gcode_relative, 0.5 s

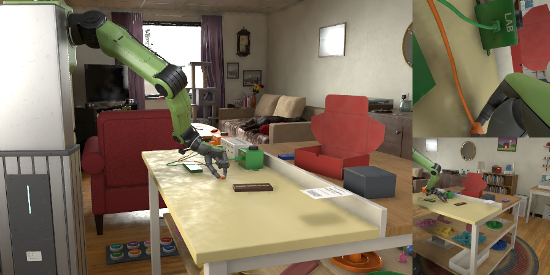R 81 -611 13, -62 -27 -74, 36 -93 3, 4, tips 14 31 124, 16 58 125, 7 44 72, -10 40 64. Base. Camera -1291 -525 387, 99 -2 -17, -2 -100 -1

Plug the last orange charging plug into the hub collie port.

G91 G1 X2.4 Y-0.8 Z36.2 A-3.9 B0.6 C2.4 S0.0
M100 (thumb) -2.0 -15.1 7.3
M100 (index) -3.0 14.4 8.5
M100 (middle) 0.1 0.2 -3.8
M100 (ring) 0.0 0.1 -3.9
